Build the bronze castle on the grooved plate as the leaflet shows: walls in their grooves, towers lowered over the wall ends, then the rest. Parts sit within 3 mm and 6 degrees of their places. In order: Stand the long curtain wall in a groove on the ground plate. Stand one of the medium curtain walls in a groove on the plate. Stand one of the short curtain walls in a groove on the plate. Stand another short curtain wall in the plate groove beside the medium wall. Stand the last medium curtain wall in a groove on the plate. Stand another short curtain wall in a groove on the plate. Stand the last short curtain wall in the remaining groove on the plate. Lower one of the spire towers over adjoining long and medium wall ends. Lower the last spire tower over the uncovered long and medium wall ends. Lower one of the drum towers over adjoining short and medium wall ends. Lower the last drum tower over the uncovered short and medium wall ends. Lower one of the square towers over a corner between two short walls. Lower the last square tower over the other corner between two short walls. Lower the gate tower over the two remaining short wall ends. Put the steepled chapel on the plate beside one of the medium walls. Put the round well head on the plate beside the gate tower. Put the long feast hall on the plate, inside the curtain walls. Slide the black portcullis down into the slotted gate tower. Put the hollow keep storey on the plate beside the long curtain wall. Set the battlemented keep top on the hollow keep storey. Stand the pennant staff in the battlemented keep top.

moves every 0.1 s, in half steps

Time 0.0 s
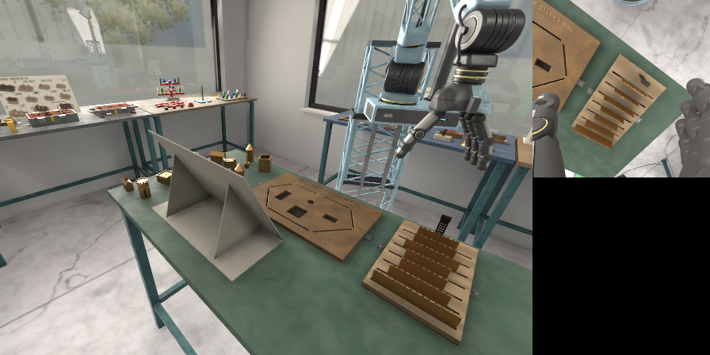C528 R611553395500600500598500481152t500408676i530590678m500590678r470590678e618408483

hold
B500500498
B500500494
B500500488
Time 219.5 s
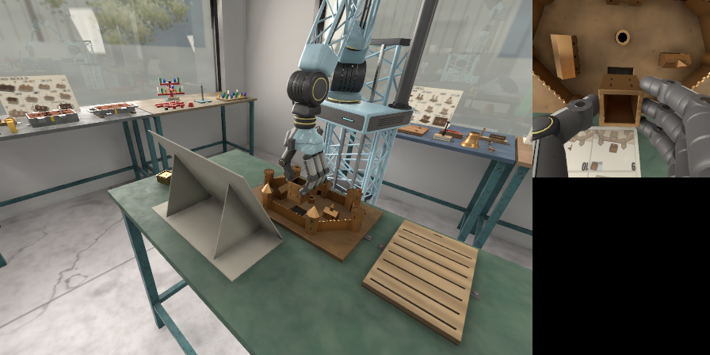C528 R524586413502600498573497431046t500464676i530531678m500533678r470531678e567419458

R500554500e471532470
R498536504
R498518504
R500504503
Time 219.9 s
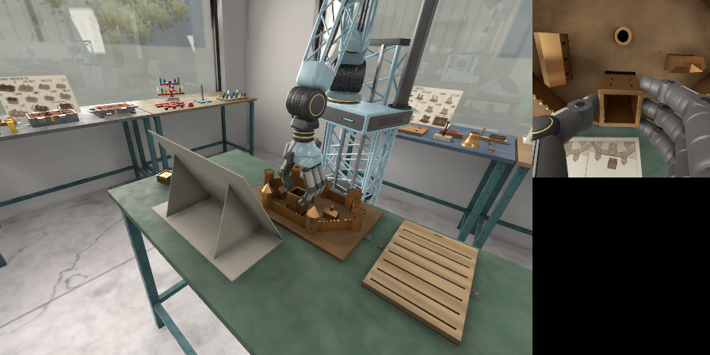C528 R524595412502600498573497431046t500464676i530531678m500533678r470531678e562424453

R500498503
hold
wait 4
R501496502
hold
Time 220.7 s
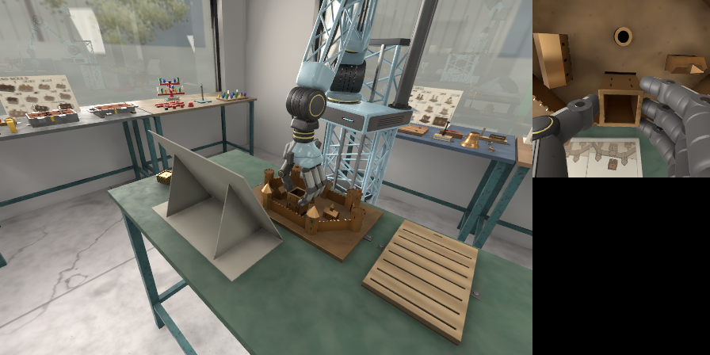C528 R525596412502600497572497431046t500464676i530531678m500533678r470531678e562424453

R500496503
hold
hold
hold
R502498499502498499500
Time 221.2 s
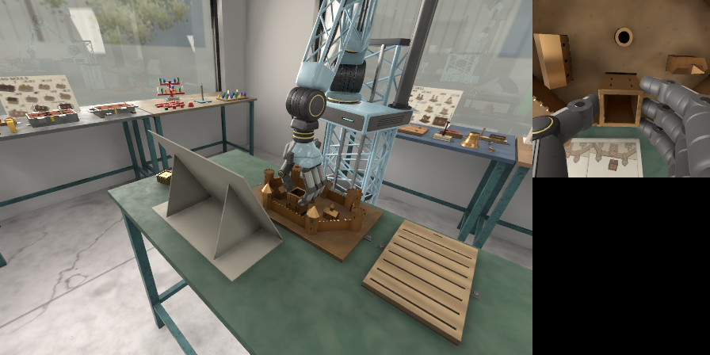C528 R524596413502600497572497431046t500464676i530531678m500533678r470531678e562424453

R502502499
R502504499
R500504500
R500504500
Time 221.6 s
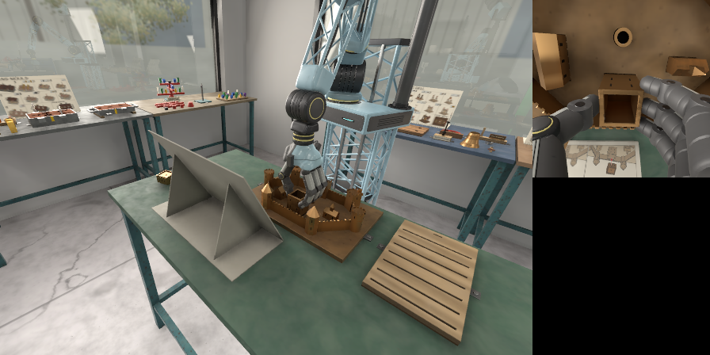C528 R525597412503600498573497432046t500464676i530531678m500533678r470531678e561426451

R500506500
R500506500
R500504503
hold
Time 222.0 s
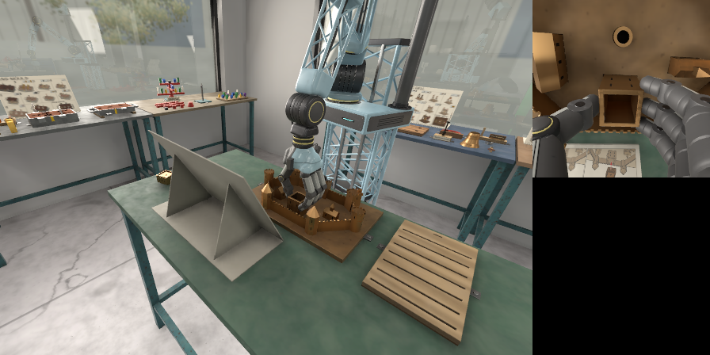C528 R525600412503600498573497432046t500464676i530532678m500533678r470531678e560427450

hold
R500502500t500516496i500491498m500491498r500492498
R500500500t500502500i500499500m500499500r500499500
Rt500499500i500501500m500501500r500501500
R498496501
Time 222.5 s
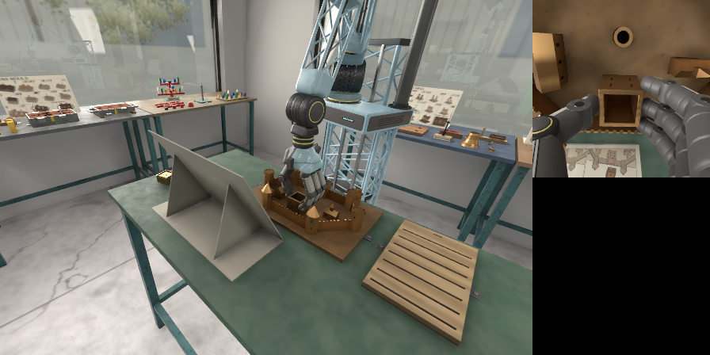C528 R525599412503600498573497432048t500462676i530533678m500534678r470533678e560427450

R498478501t500499500i500501500m500501500r500501500
R491460505501502502500m500501500r500501500
R460454518501512502500t500496500i500504500m500504500r500504500e510478523
R426460530500520500500t500493500i500509500m500508500r500509500e486484523
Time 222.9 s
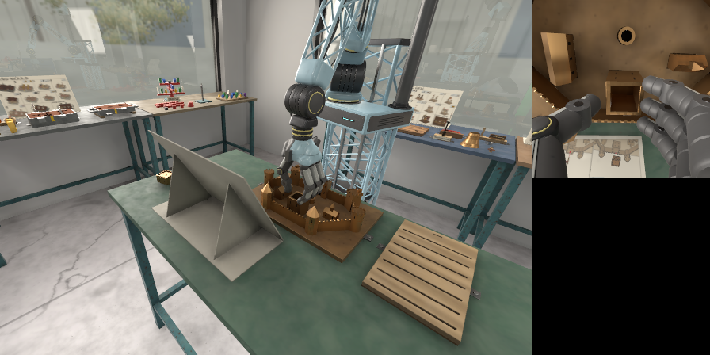C528 R521593414502600498571498429052t500461676i530535679m500536679r470534678e562423454

R404466536502526499500t500490500i500512500m500510500r500512500
R399468540502528499500t500488500i500512500m500511500r500513500
R399468540500528500500t500487500i500512500m500511500r500512500
R398468541501526502500t500487500i500512500m500512500r500512500
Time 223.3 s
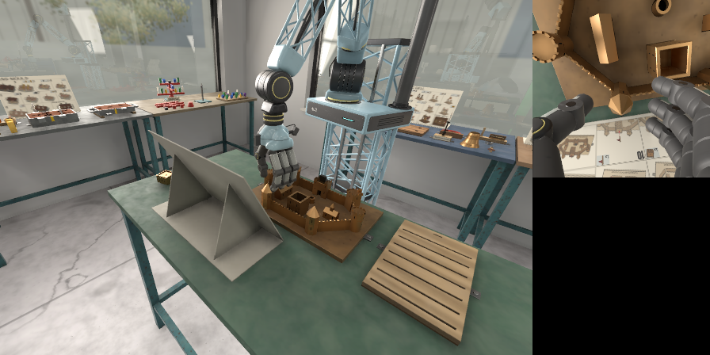C528 R500585422503600498555497416075t500450676i530548679m500548679r470548678e554421459

R398468541501528502500t500491500e472502511
R399470540501528502500t500495500e473506508
R399470540501528502500e467506508
R398468541500528500500e464508507
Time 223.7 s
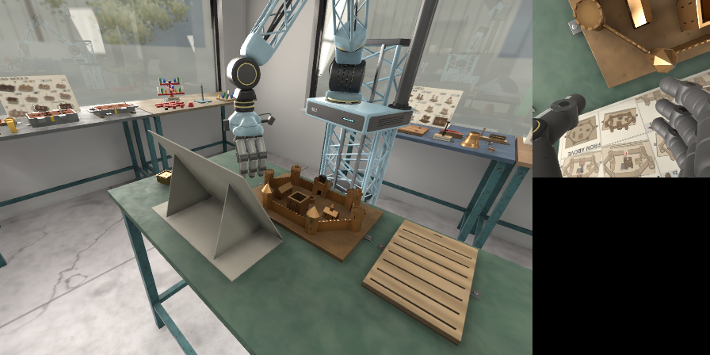C528 R478579431502600498536498407091t500441676i530556679m500556679r470556678e547422462

R399468540500528500500
R399468540501526502500
R399468540500526503500
R398470541500528503500e460518503
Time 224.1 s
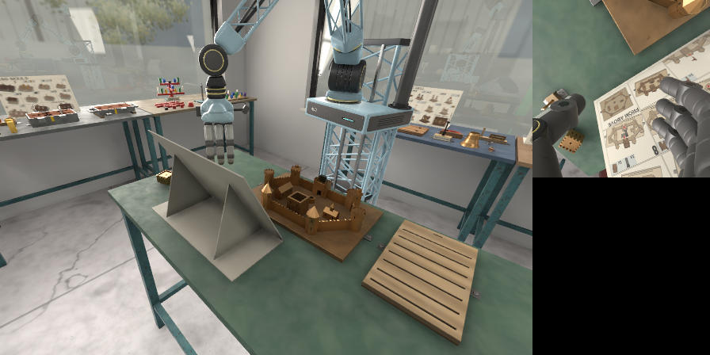C528 R459572439501600498519498402092t500441676i530557679m500556679r470556678e538425463

R401468541500528500500e457522500
R399468540500528500500e454524502
R398470541500528503500e451526505
R398470541500528503500e450530506
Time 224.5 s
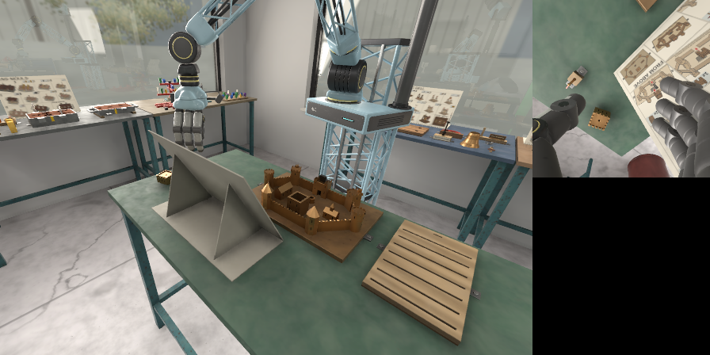C528 R437565447501600498498498400092t500441676i530557679m500556679r470556678e528430464

R399468540498528501500e447532506
R399472540500526500500
R398486541500526500500
R404508539498526501500
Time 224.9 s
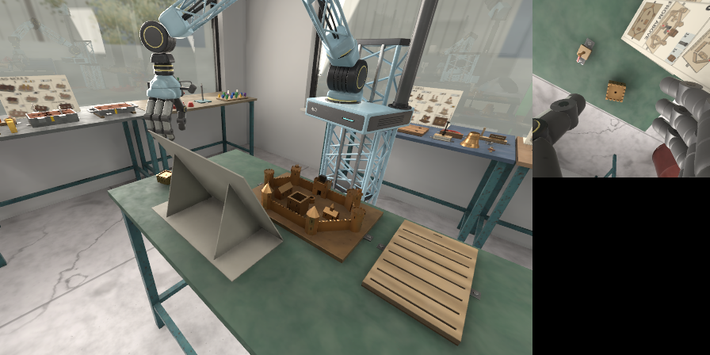C528 R415559456500600498477498403092t500441676i530557679m500556679r470556678e515438466

R423538533498522501500
R446562523500516503500e449558496
R469582511500508503500e462552490
R487590503e470546489
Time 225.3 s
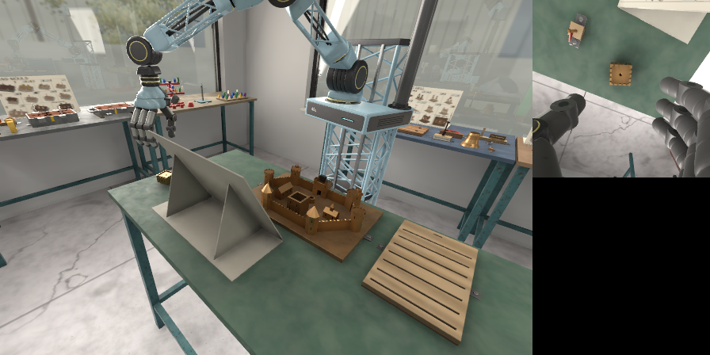C528 R399568462500600498463498407092t500441676i530557679m500556679r470556678e503451466

R497592503e475542490
R501590502498500501500e478542490
R502582499
R502572499
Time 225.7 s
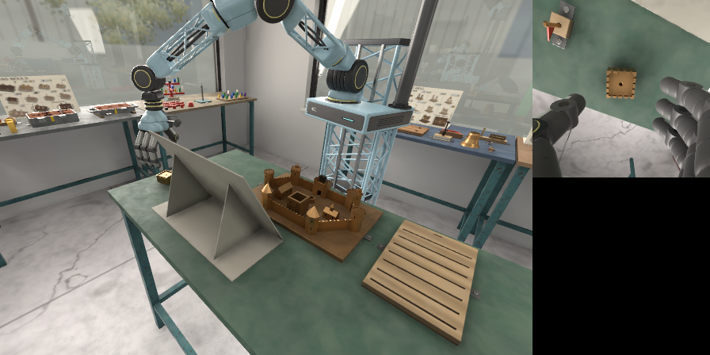C528 R398590463500600497463498407092t500441676i530557679m500556679r470556678e497461464

R503552500
R503532500
R500514500
R500504500
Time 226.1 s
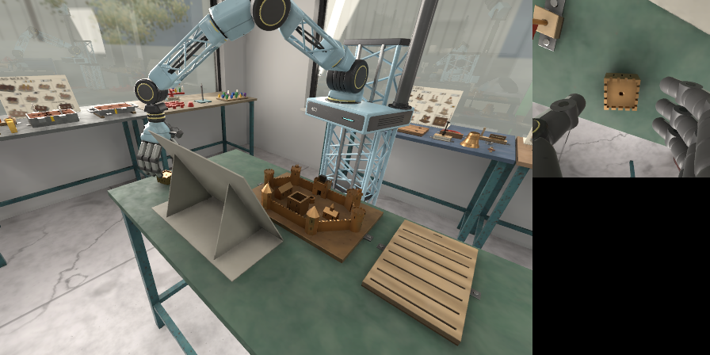C528 R398598463499600497463497407092t500441676i530557679m500556679r470556678e495465464

R500500500
hold
hold
R500516500500502500500t500501500i500499500m500499500r500499500
R502532499t500505500i500496500m500496500r500495500
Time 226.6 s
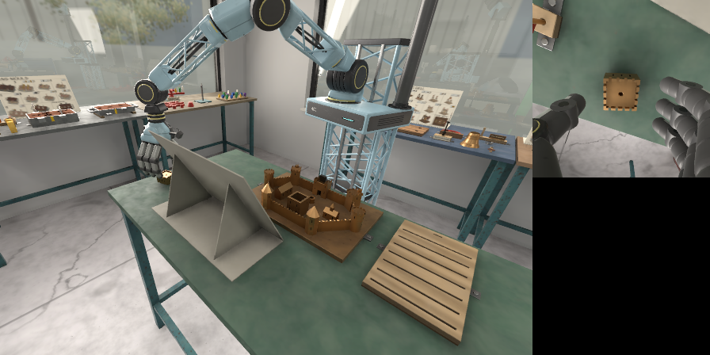C528 R398600463499600497462497407092t500441676i530557679m500556679r470556678e495465463

R500542497t500508500i500492500m500492500r500492500
R500538497t500511500i500490500m500489500r500489500
R502530499t500511500i500489500m500489500r500488500e496520493
R500518500t500511500i500488500m500489500r500488500
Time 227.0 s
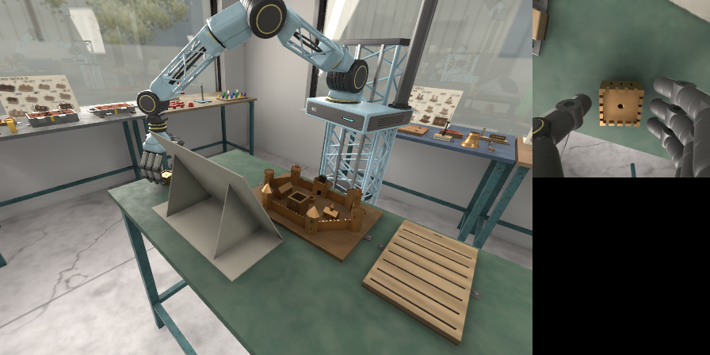C528 R399607462500600497462497408076t500449676i530549679m500548679r470548678e493470463

Rt500511500i500488500m500488500r500488500
Rt500512500i500488500m500488500r500488500
Rt500512500i500488500m500488500r500488500
Rt500513499i500493499m500494499r500494499
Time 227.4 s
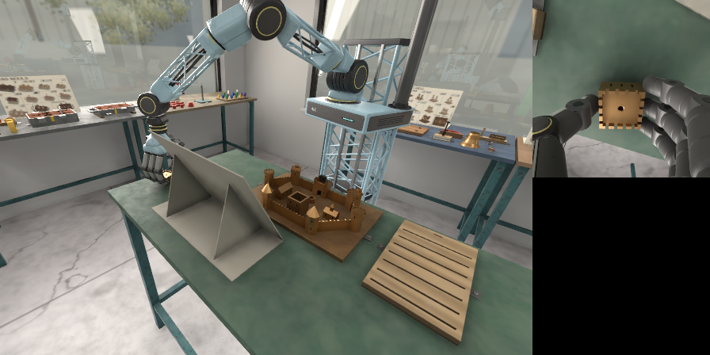C528 R398609462499600497462497408050t500461676i530535679m500535679r470534678e492471462

Rt500502499i500498499m500498499r500499499
Rt500512496i500494498m500493498r500494498
Rt500522493i500488497m500487497r500488497
Rt500530490i500484496m500483496r500484496
Rt500529490
Rr500485496
hold
Rm500483495
R500496500
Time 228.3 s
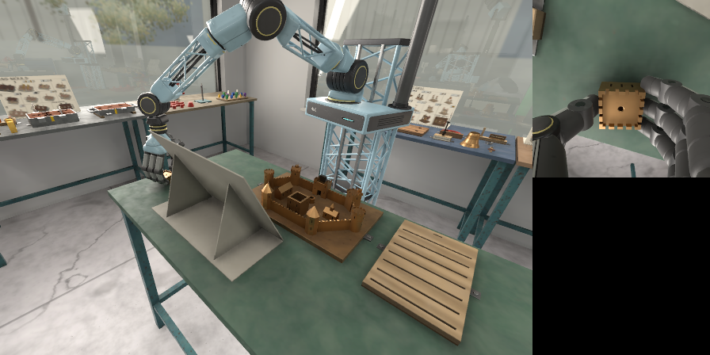C528 R398609462499600497462497408046t500464676i530532678m500533678r470532678e492471462

R500478500
R502454499
R506422498
R513400497e536440498
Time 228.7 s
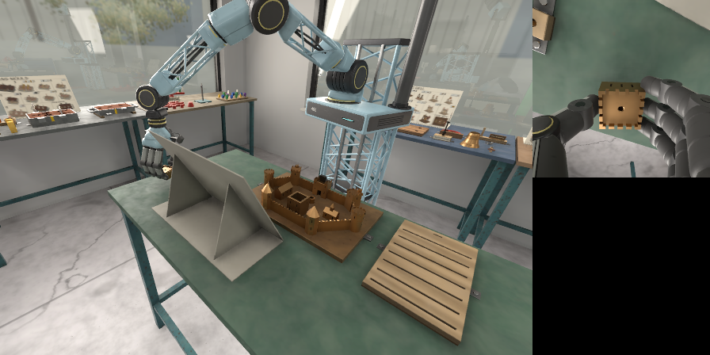C528 R399600462499600497462497408046t500464676i530532678m500533678r470532678e495465463

R522394492500502500500
R534396487500504500500
R548406482502504499500
R564416476502504499500
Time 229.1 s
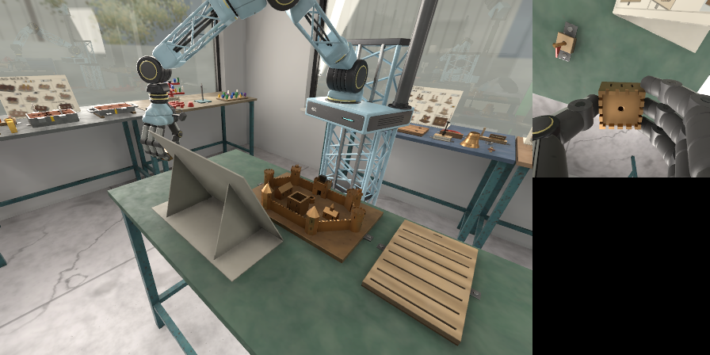C528 R406579459499600497460497408046t500464676i530532678m500533678r470532678e506450463

R582434466502506499500e579438481
R595450463502508499500e585444476
R602468459502508499500e584450480
R603482460502508499500e581456483
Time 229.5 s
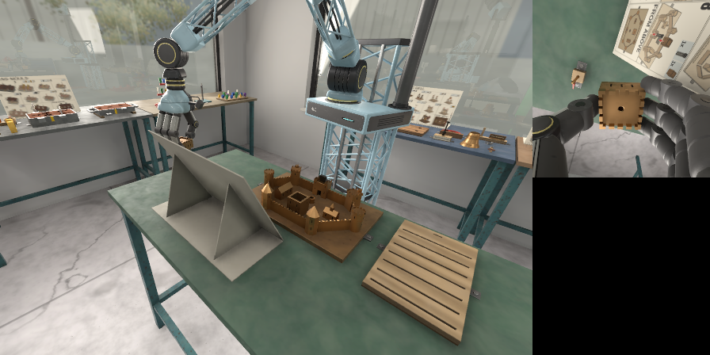C528 R425569452498600497455497411046t500464676i530532678m500533678r470532678e524437459

R606496461502510499500e576464481
R606504458500510500500e573468484
R606508458500508500500e571474484
R605508459500508497500
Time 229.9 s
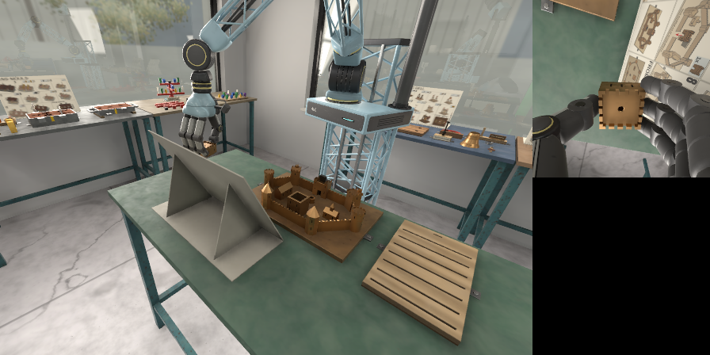C528 R445570444498600497450496414046t500464676i530532678m500533678r470532678e540430456

R605510459500508497500
R605510459500508500500
R605508459502508499500e573484490
R605506459502508499500e572488488
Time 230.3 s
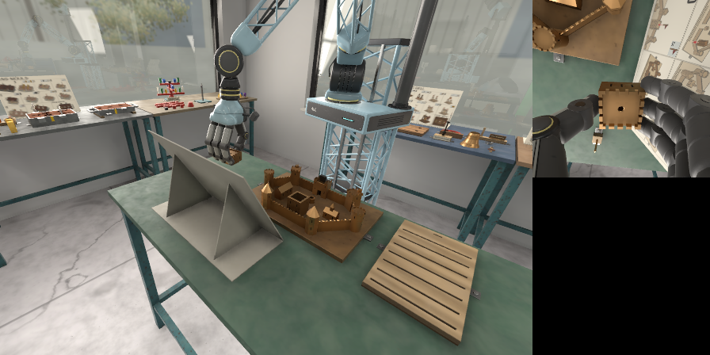C528 R468572435498600497444496417046t500464676i530532678m500533678r470532678e555425454

R605510459500508500500e570488492
R606510461499508498500e568488496
R606508461499508498500
R603508460502508499500
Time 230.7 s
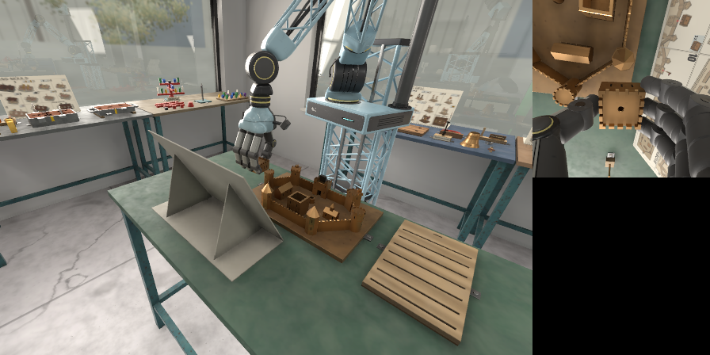C528 R491575426498600497439496421046t500464676i530532678m500533678r470532678e571422453

R603508460502508499500
R603510460499508498500e568498496
R599510462499508498500e567502495
R592516465500508500500
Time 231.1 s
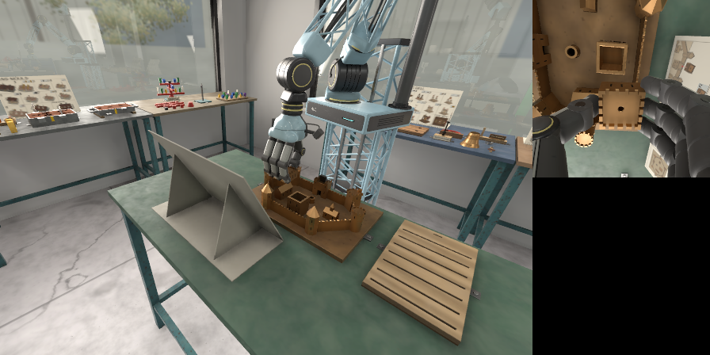C528 R513578417498600497434496425046t500464676i530532678m500533678r470532678e586422452

R561532476
R531546489
R509542498
R500526500499502498500
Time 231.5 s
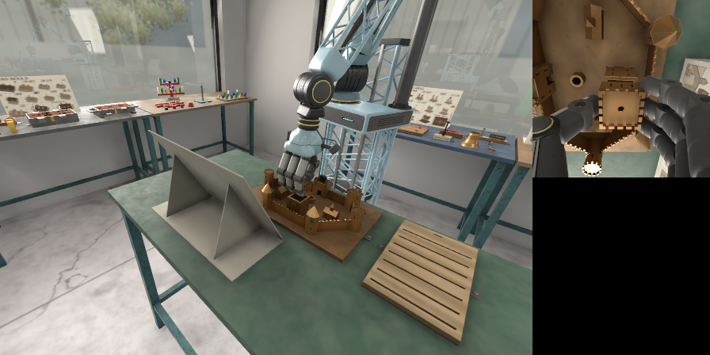C528 R525587412497600498432496427046t500464676i530532678m500533678r470532678e589426447

R501510502
hold
hold
R500496500
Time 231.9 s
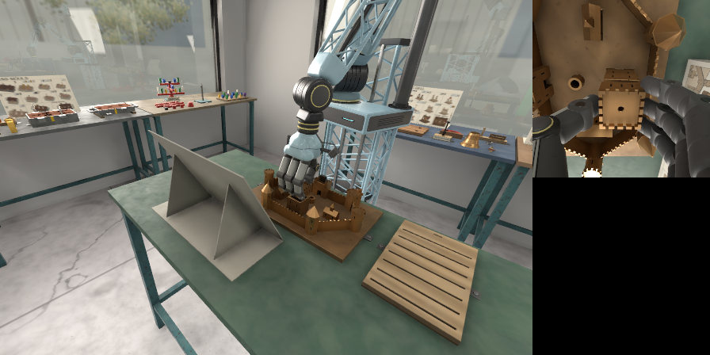C528 R525589412498600497431496427046t500464676i530532678m500533678r470532678e587427446

hold
hold
hold
R498498501
R497502503
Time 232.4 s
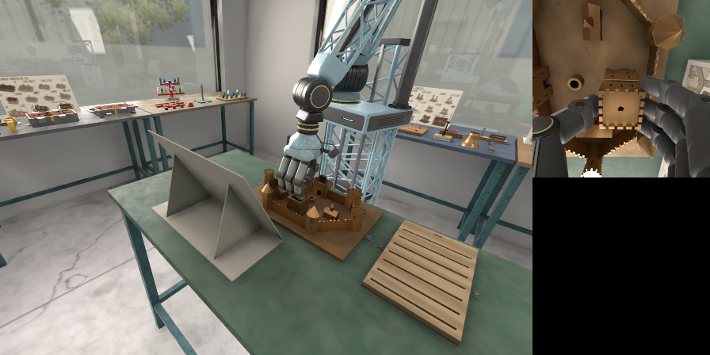C528 R525590412498600497431496427046t500464676i530532678m500533678r470532678e587427446

R497504503
R498504501
R500506500
R500506500
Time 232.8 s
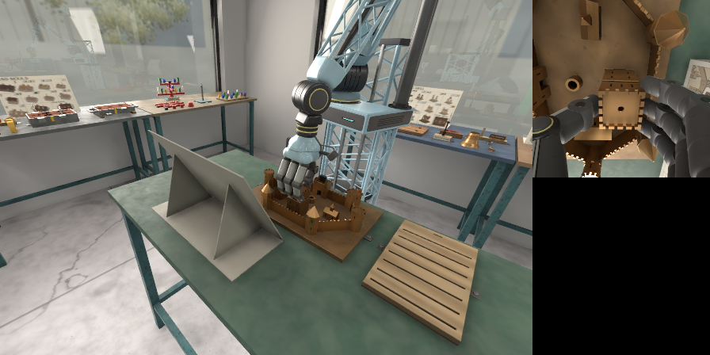C528 R524592412498600497431497427046t500464676i530532678m500533678r470532678e586428445

R500506500
R501506502
hold
hold
R498502501t500515496i500492498m500491498r500492498
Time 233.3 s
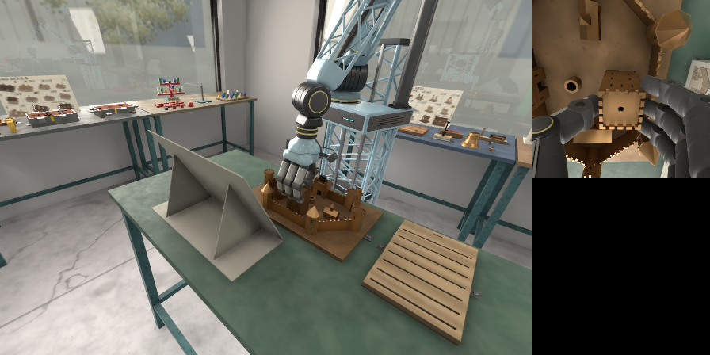C528 R525593412498600497431496427046t500464676i530532678m500533678r470532678e585429445

Rt500499500i500499500m500499500r500499500
R498500501i500501500m500501500r500501500
R498496501
R498480501t500500499i500501500m500501500r500501500e515494508
R495460504t500499500i500501500m500501500r500501500
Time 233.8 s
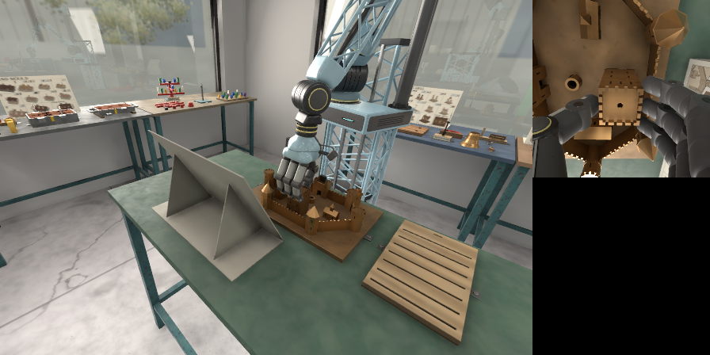C528 R524590413498600497431496427050t500461676i530534678m500535678r470533678e586428445

R481442514t500496500i500505500m500505500r500505500
R458438528t500495500i500507500r500506500
R434462546499500498500t500497500i500505500
R418490558t500499500e441492511
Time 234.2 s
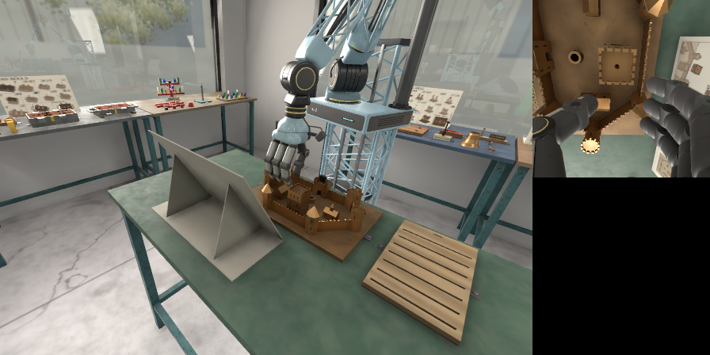C528 R514580420498600496431496427058t500458676i530540678m500539678r470539678e583421453

R411504562e433502502
R411506562500500500500e427504505
R412506563497500500500e426504509
R410508565
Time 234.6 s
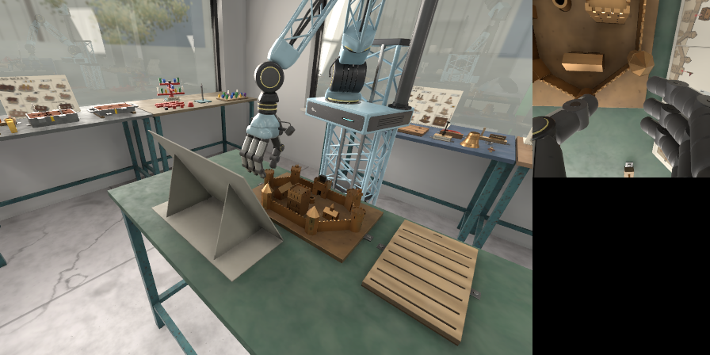C528 R494582434499600495432495427058t500458676i530540678m500540678r470539678e567422454

R412508563
R412508563
R410506565498500501500e425514512
R410506565497500500500e427516513
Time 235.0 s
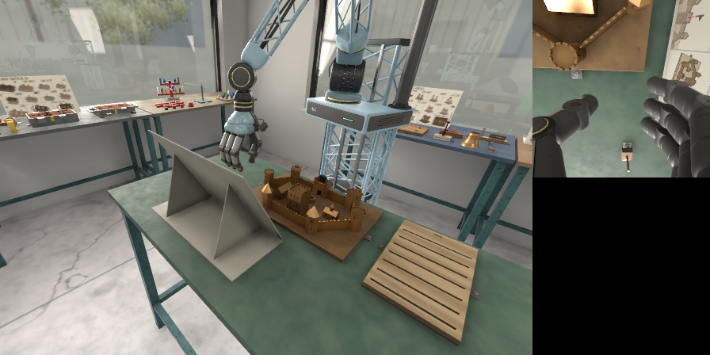C528 R475583448499600494432495427058t500458676i530540678m500540678r470539678e551424457

R411508562
R411508562498500501500
R411508562
R410506565498500501500e429524519
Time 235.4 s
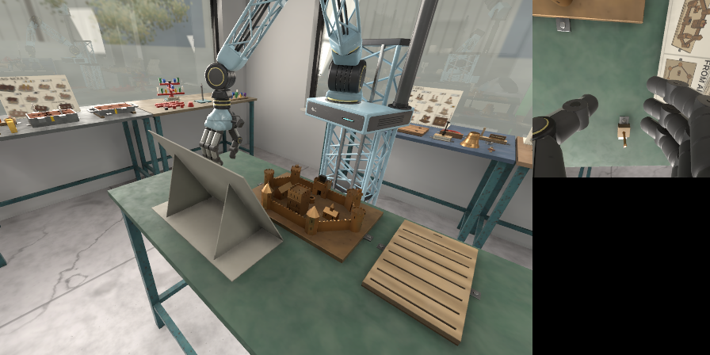C528 R455585461499600493432494427058t500458676i530540678m500540678r470539678e534429461

R410506565e429528519
R412506563497502500500e430528523
R413508562e433532526
R418510558498500501500e436532527
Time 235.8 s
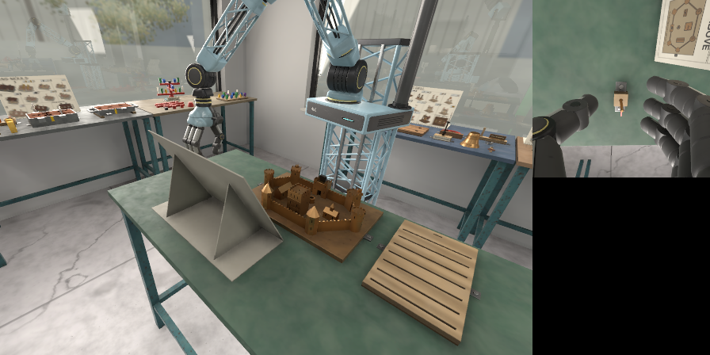C528 R438587473500600492431494428058t500458676i530540678m500540678r470539678e519435465

R436520545e445530522
R458528531498500501500e455528512
R479528516
R494522502
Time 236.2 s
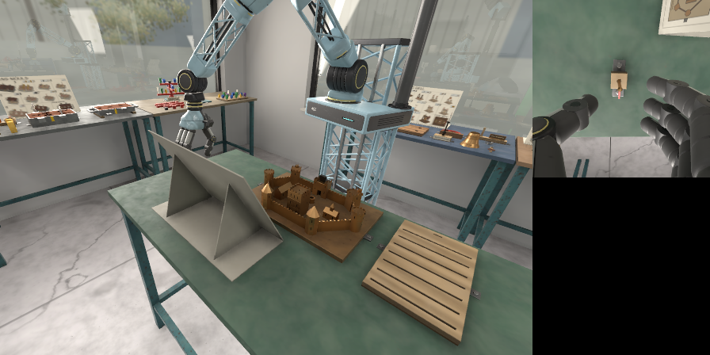C528 R428592480500600491432494427058t500458676i530540678m500540678r470539678e509442468

R502514499
hold
hold
hold
hold
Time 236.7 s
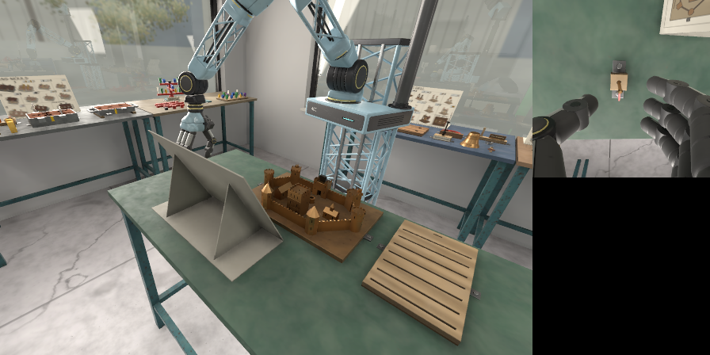C528 R428594480499600491432493427058t500458676i530540678m500540678r470539678e508442468

R496512501499500498500t500503500i500496500m500496500r500496500
R494526502497500497500t500507500i500492500m500492500r500493500
R496538501497500497500t500510500i500489500m500489500r500490500
R500542500t500512500i500488500m500488500r500489500
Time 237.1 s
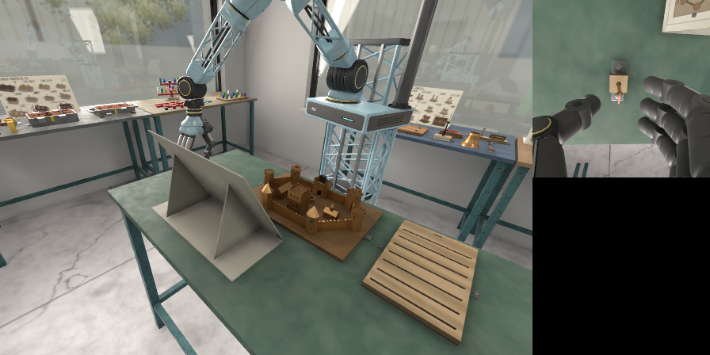C528 R427597480501600490432493427050t500461676i530535678m500535678r470535678e504446469

R500534500t500512500i500488500m500488500r500488500
R502524499t500512500i500488500m500488500r500488500e489516499
R500512500t500510500i500494500m500494500r500495500e497508497
Rt500505500i500495500m500495500r500495500e499504498
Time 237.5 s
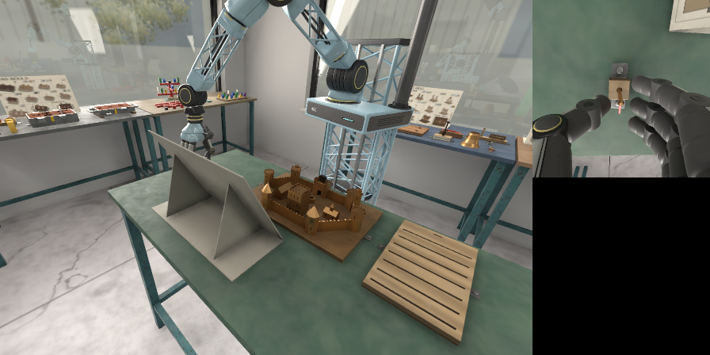C528 R428604480501599490432493427024t500474676i530521679m500521679r470522678e502449469

Rt500501500r500499500
Rt500504499i500495499m500495499r500496499
Rt500502500i500497500m500497500r500498500
Rt500505500i500495500m500495500r500495500
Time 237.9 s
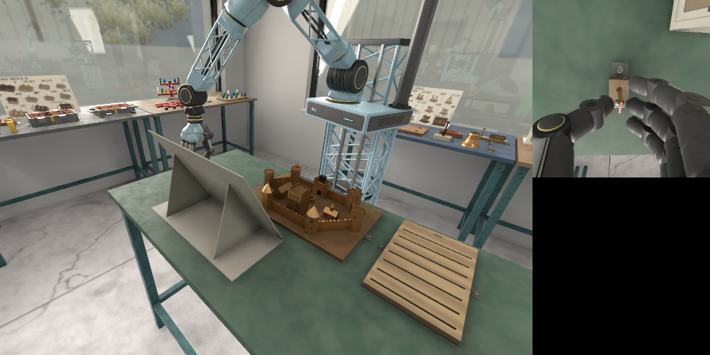C528 R427604480501599490432493427015t500478676i530517678m500517678r470519678e502449469

R500502500t500504500i500495500m500495500r500496500
Rt500504500i500494500m500494500r500495500
Rt500505500i500494500m500494500r500495500
Ri500494500m500494500r500495500
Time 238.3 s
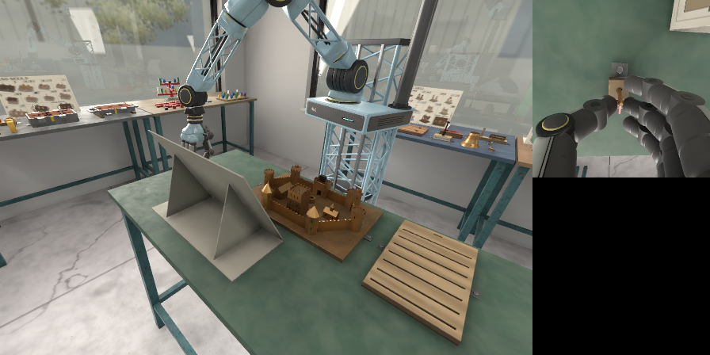C528 R427605480501599490432493427005t500483676i530512678m500512678r470514678e502449469

Rt500504500r500495500
Rt500505500r500495500
Rt500502499i500499499m500498499r500500499
Rt500504498i500498499m500496498r500499499
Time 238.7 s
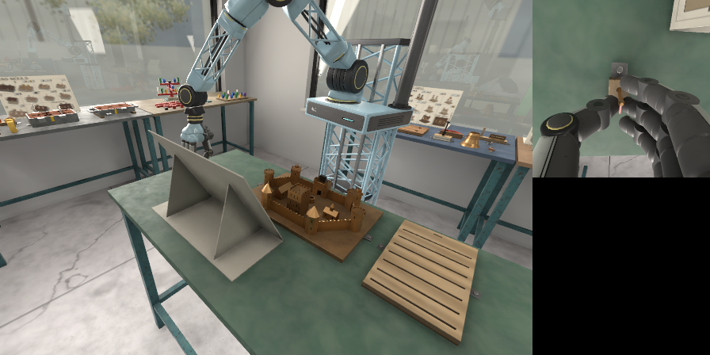C528 R427605480501599490432493427000t500486676i530507678m500509679r470508678e502449469

Rt500506497i500497498m500494497r500499499
hold
Rt500506497i500497499m500493497r500498499
hold
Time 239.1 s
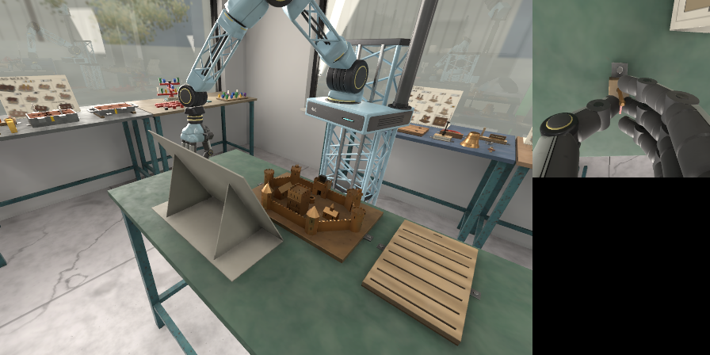C528 R427605480501599490432493427000t500487675i530504676m500509679r470507677e502449469

Rt500506498
hold
hold
R500480500
R507462496
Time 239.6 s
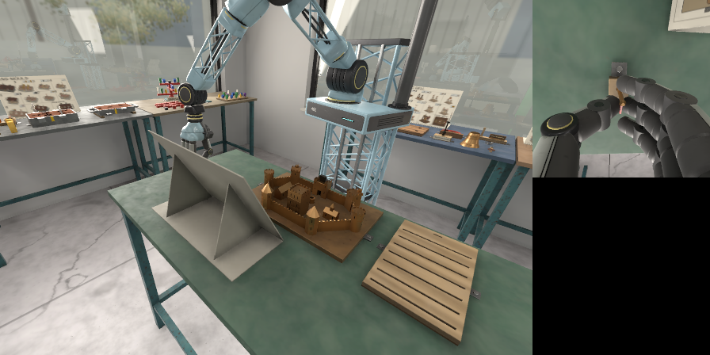C528 R427603480501599490432493427000t500488675i530503676m500509679r470507676e502449469

R533458480
R560466459498500501500e555458481
R576472444500500503500
R585476442
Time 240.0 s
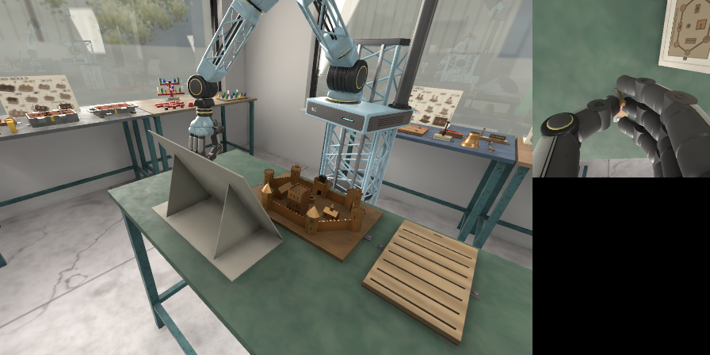C528 R441595471499599489432492428000t500488675i530503676m500509679r470507676e513439466

R588478442501500502500
R586478441500500503500e575460480
R588478440e577464478
R586478441501500502500
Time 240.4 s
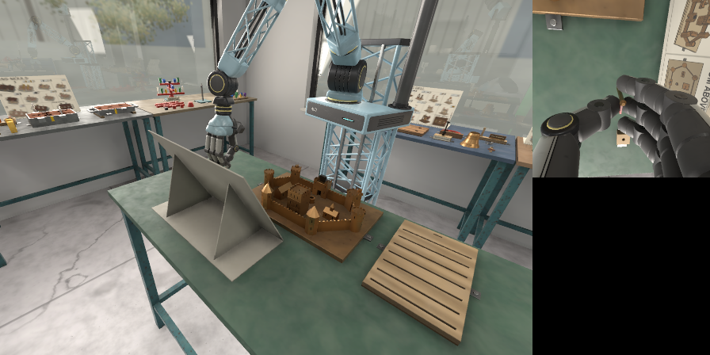C528 R457591460497599489432490428000t500488675i530503676m500509679r470507676e529430463

R585478442501500502500
R586476441500500503500
R586476441e579472490
R586478441e582476487
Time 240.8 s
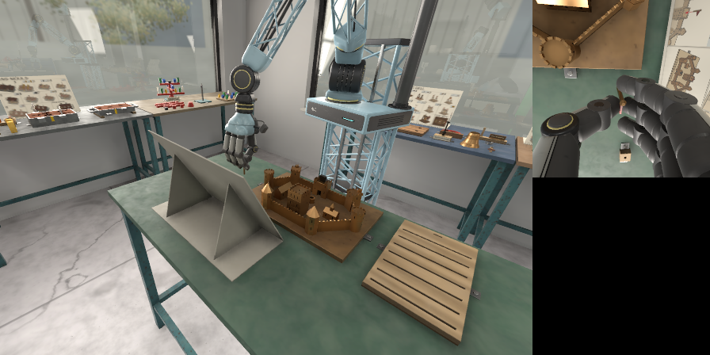C528 R476586447495599489432489428000t500488675i530503676m500509679r470507676e546423461

R586480441501500502500e580478491
R585478439500500503500e581478496
R585478442500500503500e582482497
R585478442e584486499
